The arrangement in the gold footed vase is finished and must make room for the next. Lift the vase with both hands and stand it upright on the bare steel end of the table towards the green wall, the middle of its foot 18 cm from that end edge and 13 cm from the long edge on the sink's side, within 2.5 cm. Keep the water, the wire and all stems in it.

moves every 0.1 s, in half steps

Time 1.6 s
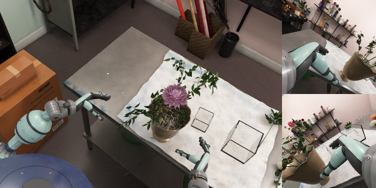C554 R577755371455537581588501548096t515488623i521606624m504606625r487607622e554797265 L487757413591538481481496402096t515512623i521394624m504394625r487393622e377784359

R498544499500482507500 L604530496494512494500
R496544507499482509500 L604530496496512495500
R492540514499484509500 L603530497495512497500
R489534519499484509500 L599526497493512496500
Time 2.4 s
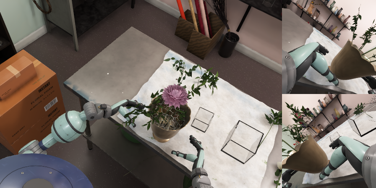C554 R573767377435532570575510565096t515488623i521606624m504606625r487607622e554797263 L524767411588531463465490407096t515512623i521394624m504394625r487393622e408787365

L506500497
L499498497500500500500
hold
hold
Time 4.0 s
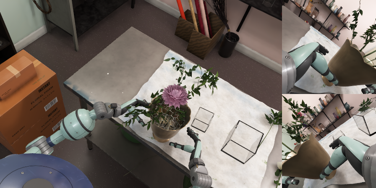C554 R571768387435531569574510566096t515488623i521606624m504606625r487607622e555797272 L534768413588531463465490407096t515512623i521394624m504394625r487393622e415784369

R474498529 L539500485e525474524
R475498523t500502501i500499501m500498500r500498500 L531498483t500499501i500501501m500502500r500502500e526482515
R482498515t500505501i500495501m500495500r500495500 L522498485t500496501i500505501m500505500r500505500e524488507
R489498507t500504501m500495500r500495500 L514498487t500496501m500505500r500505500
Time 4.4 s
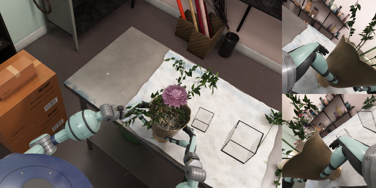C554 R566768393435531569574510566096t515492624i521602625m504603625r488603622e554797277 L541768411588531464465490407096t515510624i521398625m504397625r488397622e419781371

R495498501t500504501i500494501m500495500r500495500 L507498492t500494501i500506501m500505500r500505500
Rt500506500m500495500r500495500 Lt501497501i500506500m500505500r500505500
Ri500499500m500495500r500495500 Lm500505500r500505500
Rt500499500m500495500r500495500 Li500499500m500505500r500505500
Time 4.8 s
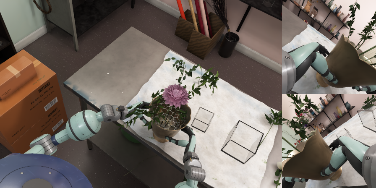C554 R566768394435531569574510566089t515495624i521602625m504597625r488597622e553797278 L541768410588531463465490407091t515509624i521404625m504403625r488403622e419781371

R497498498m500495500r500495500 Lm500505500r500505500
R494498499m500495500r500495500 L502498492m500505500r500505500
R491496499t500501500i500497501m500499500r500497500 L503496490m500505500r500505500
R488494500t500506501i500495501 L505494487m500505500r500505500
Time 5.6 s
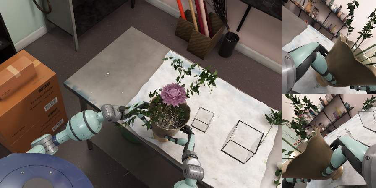C554 R564766394436532570575510565089t511496624i520603624m502597625r488592622e553798279 L542767410588532464466489407091t510509624i520400625m503406625r488410622e420781371

R487460499t506505501i501491502m502494500 L509456484t507491502
R487458499502498501500m502494501 L507452483e512472528
R487462499 L508456486500502496500e505464535
R486470501 L508466486t508491502e507470525
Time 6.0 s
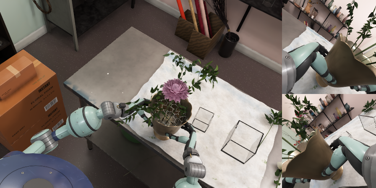C554 R565759394436532570576510565089t512496624i520603624m502597625r488592622e556796282 L542760410588532464466489407091t511509623i519400625m503406625r488410622e420778375

R486476501 L508472486
R487486499
hold
Lt509491503
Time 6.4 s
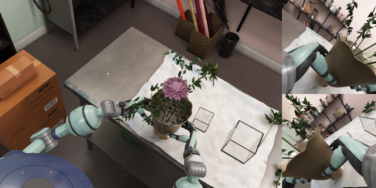C554 R564757394436532570576510564089t512496624i520603624m502597625r488592622e556795283 L542758410588532464466490407091t511509623i519400625m503406625r488410622e420776376

Rt506505502
R486494501 L506488485
R477492508 L502486489
R467490518 L492484498
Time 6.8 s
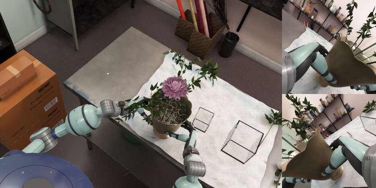C554 R564757395436532570576510565090t513495625i520603624m502597625r488592622e556795284 L541758410588532464466490407091t512509624i519399625m503406625r488410622e419776376

R451488532502494501500 L475482511501500498500
R437488545 L461482524
R427490555502494501500 L449482535500498496500
R422490559504494500500 L445484540
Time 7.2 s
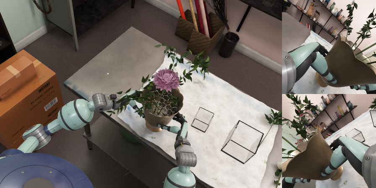C554 R553756405434532568574511566090t513495625i520603624m502597625r488592622e553795292 L530757419588532466467490406091t512509624i519399625m503405625r488410622e412774379

R420490562504494500500 L443486543499498497500
R420490562502494501500t507506501i500491502 L443486543499498497500
R420492562502494501500e485484565 L443486543499498497500
R420494562502494501500e493480560 L442486545
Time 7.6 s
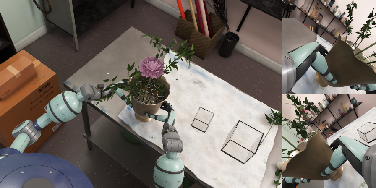C554 R541756416433532567573511568090t513494624i519603624m502597625r488591622e548794303 L518757430589532468469489405091t512509624i519399625m503405625r488410622e401771381

R420494562502494501500e499474557 L442488545502498497500
R420492562503494502500e504468558 L443488543502498497500
R419494560503494502500e504466558 L441490542501498498500
R419496560502494501500e502464561 L441492542499498497500
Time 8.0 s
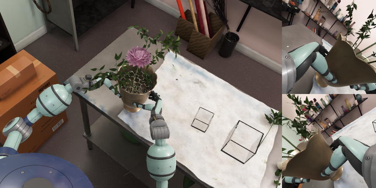C554 R525756431431532565571511570091t514494624i519603624m502597625r488591622e549789312 L502757444590532470472489405091t513508624i519399625m502405625r488410622e392767382

R420496562503494499500t505507502i501491502e501460563 L442492545500498496500
R420496562e504452565 L442494545502498497500
R419498560503494502500e507446564 L443492543501498498500
R420498558e503440566 L443494543501498498500
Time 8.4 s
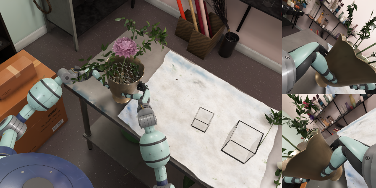C554 R511758444429532563568510572091t514494624i519602624m502596625r488591622e551781323 L488758457591532472474489404091t513508624i519399625m502405625r488410622e387765382

R422500559502496501500e486446568 L445496542
R423498557502496501500e459458567 L445498542500498496500
R424502555502496501500e442468561 L448500542499498497500
R428502553503496502500t504508502i502492502 L450500538501498498500
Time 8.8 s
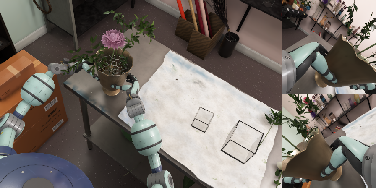C554 R498760456428532561567511574091t514493624i519602624m502596625r488591622e546774333 L474760468591532474477489403091t513508624i519399625m502404625r488410622e385762383

R434506547503496502500 L457504531t506493502i501508502
R441508538503496499500 L465508524501500498500
R452512528 L478512515499500497500
R463514520 L487514506500500496500
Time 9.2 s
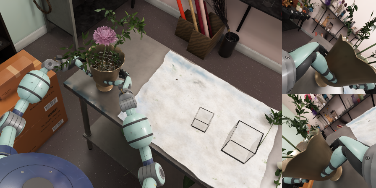C554 R489765464427532560566511575090t513493624i519602625m503595625r488591622e537771340 L465764476592532476478489403091t512508624i519398625m502404625r488410622e386761384

R474512508503498502500 L499510497502500497500
R481506501 L506504490
R485502498 L510502487
R486500496 L511502485
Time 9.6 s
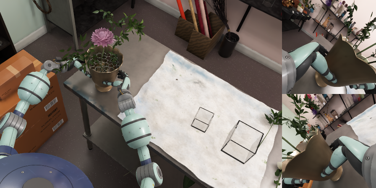C554 R488767465426531560565511575090t513493624i520601625m503595625r488591622e535771340 L464767477592532477479490403091t513508624i519398625m502404625r488410622e387762384

R486504496 L512502486
R485508498 L511504488
L511502488498502499500
R487504499
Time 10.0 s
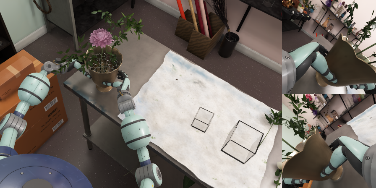C554 R488768465426531560565509575091t514492624i521601625m504595625r488591622e534772339 L464768477592531477479491403091t513508624i520398625m504404625r488410622e388762384

hold
hold
R495502497t502505501i499497501m500498500 L507500495t502497501i500504501m500504500
R505502496t499500500i500499500m500499500 L500498500t499500500i499500500m500501500
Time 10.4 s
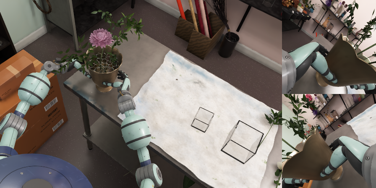C554 R489769465426531560565510576090t515493624i521602625m504595625r488591622e535772339 L464769477592531476478490403091t514509624i521399625m504406625r488410622e388762384

R513500494t500499500i500501500m500501500r500501500 L491498504t499500500i500499500m500499500r500499500
R520498489m500502500 L481496505t500501500i500498500m500497500
R528498475t500497499i500503500m500506500r500505500e531494495 L465496505m500497500r500498500
R534498462t500496499i500504499m500510500r500511500 L450496503t501504499i500497499m500491500r500491500
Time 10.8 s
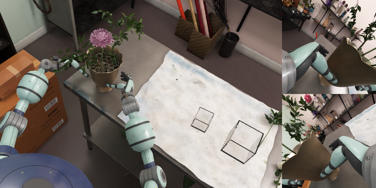C554 R493769463426531560565510575094t515491624i521603625m504597625r488593622e539773337 L461769479592531476478490403094t513509624i520397625m504403625r488409622e388760385

R532496452m500509500r500510500 L442492497t501503499i501497499m500490500r500490500
R529492445r500508500 L439490490t501502499r500488500
R521488440r500505500 L438488480t501501500r500492500
R513486438t501500500 L442486473r500495500
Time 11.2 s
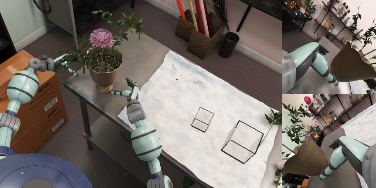C554 R500767451426531560565510575096t514488623i521603625m504606625r487606622e547778329 L447767477592531476478490403096t514512623i521394624m504394625r487394622e382760383

R504486440501498498500 L449482468e473492494
R501484445 L455482470
R500486461 L467486477
R498492476 L482490483
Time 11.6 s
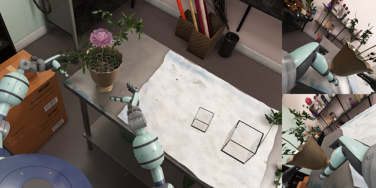C554 R501764441426531560565509576096t515488623i521603625m504606625r488607622e551781323 L438764472592531476478490403096t515512623i521394624m504394625r487393622e372760379

R498496487 L492496491
Re506488510
hold
hold
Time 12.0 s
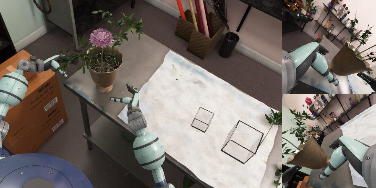C554 R501764441426531560565510576096t515488623i521603625m504606625r488607622e552781322 L438764472592531476478490403096t515512623i521394624m504394625r487393622e371760378

hold
hold
L499498495
hold
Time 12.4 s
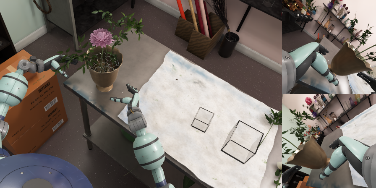C554 R501764441426531560565510576096t515488623i521603625m504606625r488607622e552781322 L438764472592531476478490403096t515512623i521394624m504394625r487393622e371761378

hold
hold
hold
hold
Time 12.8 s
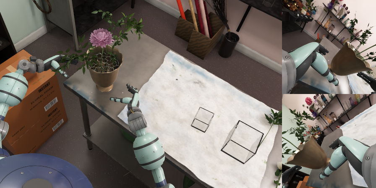C554 R501764441426531560565510576096t515488623i521603625m504606625r488607622e552781322 L438764472592531476478490403096t515512623i521394624m504394625r487393622e371761378

done
